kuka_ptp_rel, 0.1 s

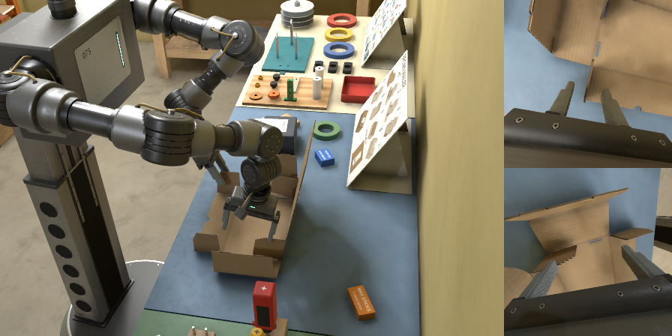R joints 88 8 -115 69 -72 18 54, 540 -132 105, -21 -2 -98, -97 -12 21, 109. L joints 87 -8 -135 125 -74 -42 54, 374 108 66, 39 5 -92, 12 -99 0, 46. Torso joints 817. Base. Camera 939 -1105 1103, -29 74 -61, 95 32 -6

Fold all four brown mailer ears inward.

R: PTP_REL {A1 0.00, A2 0.07, A3 0.02, A4 0.10, A5 0.02, A6 -0.05, A7 0.03}
R: GRIP(110.0)
L: PTP_REL {A1 -1.27, A2 0.15, A3 -0.31, A4 -1.86, A5 0.74, A6 -0.43, A7 -1.50}
L: GRIP(20.2)
